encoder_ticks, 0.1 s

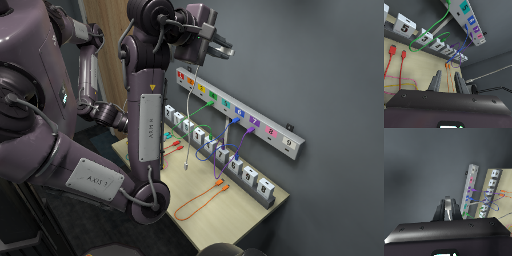R joints 37 3 -32 132 21 -107 75, 503 -34 541, 80 28 -53, -39 -42 -82, 15. L joints 36 60 -121 124 66 -25 -92, 361 136 157, 84 -33 -43, 9 -70 71, 32. Torso joints 946. Base. Camera 280 -587 796, 20 75 -63, 97 -26 0
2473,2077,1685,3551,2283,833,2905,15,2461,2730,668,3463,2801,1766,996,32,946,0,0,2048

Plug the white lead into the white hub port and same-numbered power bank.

2494,2070,1684,3543,2285,834,2919,0,2464,2659,675,3420,2808,1727,756,32,946,0,0,2048
